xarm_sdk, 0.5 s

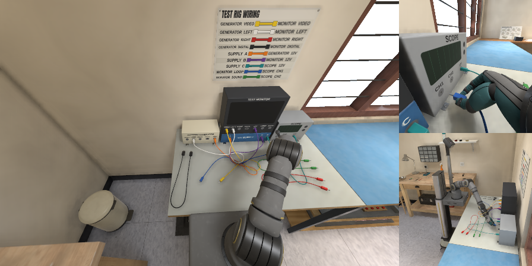R 576 -416 53, 70 -2 -71, -3 -100 0, 1, tips 14 29 104, 14 48 105, 6 38 53. Base. Head -3 45. Camera 21 154 718, 71 -4 -71, -5 -100 0
arm.set_servo_cartesian([576.0, -416.0, 53.3, -179.7, -44.5, -1.8])
arm.set_gripper_position(14)
arm.move_thumb(14.2, 28.9, 104.0)
arm.move_index(13.5, 47.8, 105.1)
arm.move_middle(5.7, 37.9, 53.0)
base.move(0.0, 0.0, 0.0)
head.move(-3.0, 44.9)

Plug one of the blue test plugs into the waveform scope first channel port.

arm.set_servo_cartesian([584.8, -415.2, 51.3, -180.1, -44.7, -1.7])
arm.set_gripper_position(0)
arm.move_thumb(14.2, 35.9, 102.0)
arm.move_index(14.6, 41.8, 103.1)
arm.move_middle(5.7, 37.9, 52.0)
base.move(0.0, 0.1, 0.0)
head.move(-3.2, 44.9)
